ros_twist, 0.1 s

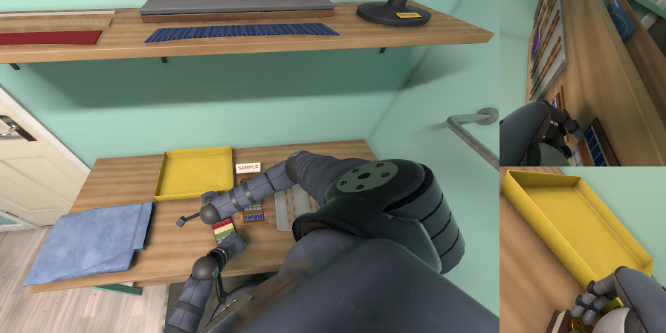R 482 -167 46, 3 -7 -100, 93 -36 5, 13, tips 15 33 124, 24 61 125, 6 61 125, -10 40 61, -21 40 56. L 314 -145 20, 49 -12 -86, 29 96 3, 36, tips 15 -12 124, 15 -82 125, 6 -43 74, -10 -40 66, -21 -39 60. Base. Head -42 52. Camera 104 -50 795, 46 -41 -79, -67 -74 0

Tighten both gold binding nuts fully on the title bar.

right_twist: {linear: {x: 0.000, y: 0.000, z: 0.000}, angular: {x: 0.00, y: 0.00, z: 0.00}}
right_gripper: {position: 0.000}
right_thumb: {thumb_x: 0.008, thumb_y: 0.061, thumb_z: -0.015}
right_index: {index_x: -0.002, index_y: -0.024, index_z: -0.008}
right_middle: {middle_x: 0.001, middle_y: -0.024, middle_z: -0.001}
right_ring: {ring_x: 0.000, ring_y: 0.000, ring_z: 0.000}
right_little: {little_x: -0.006, little_y: 0.000, little_z: -0.017}
left_twist: {linear: {x: 0.000, y: 0.000, z: 0.000}, angular: {x: 0.00, y: 0.00, z: 0.00}}
left_gripper: {position: 0.032}
left_thumb: {thumb_x: -0.007, thumb_y: -0.008, thumb_z: 0.011}
left_index: {index_x: 0.000, index_y: 0.000, index_z: 0.000}
left_middle: {middle_x: 0.000, middle_y: 0.000, middle_z: 0.000}
left_ring: {ring_x: 0.000, ring_y: 0.000, ring_z: 0.000}
left_little: {little_x: 0.000, little_y: 0.000, little_z: 0.000}
cmd_vel: {linear: {x: 0.000, y: 0.000}, angular: {z: 0.00}}
head: {pan: 0.00, tilt: 0.00}
